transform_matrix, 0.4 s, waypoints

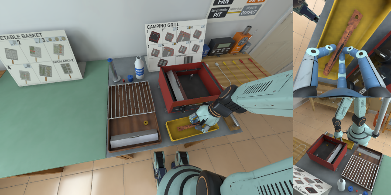R 240 -49 28, 3 15 -99, 97 23 6, 12, tips 0 -26 147, 7 4 146, -7 3 146. Base. Head 0 57. Camera 47 210 576, 54 0 -84, 0 -100 0
matrix: -0.233 0.972 0.029 0.240 0.963 0.226 0.148 -0.049 0.138 0.063 -0.988 0.028; gripper: 0.012; thumb: 0.000 -0.026 0.147; index: 0.007 0.004 0.146; middle: -0.007 0.003 0.146
base: 0.000 0.000 0.000
head: -0.001 1.002

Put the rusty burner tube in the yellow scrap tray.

matrix: -0.232 0.973 0.020 0.240 0.963 0.226 0.148 -0.049 0.140 0.054 -0.989 0.025; gripper: 0.021; thumb: 0.000 -0.032 0.147; index: 0.013 0.006 0.146; middle: -0.012 0.006 0.146
